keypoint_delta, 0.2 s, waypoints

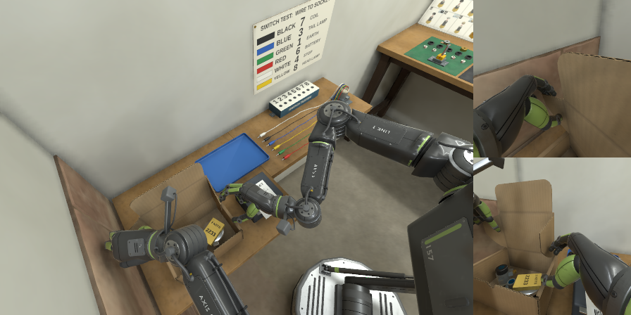R -66 638 281, -77 63 -11, -48 -46 75, 54, tips 15 13 124, 24 82 125, 7 81 125, -10 40 66, -21 39 59. L -304 576 192, -40 82 41, 91 30 29, 41, tips 15 -19 124, 24 -75 125, 6 -75 126, -10 -40 66, -21 -39 60. Base. Camera 758, -6 81 59, 100 7 0

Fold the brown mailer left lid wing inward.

R500503499508507492495497508t495489499i501500500m500499500r500500500l500500500 L503500496500495511496503490t500500500i500500500m500501500r500500500l500500500 B500500500
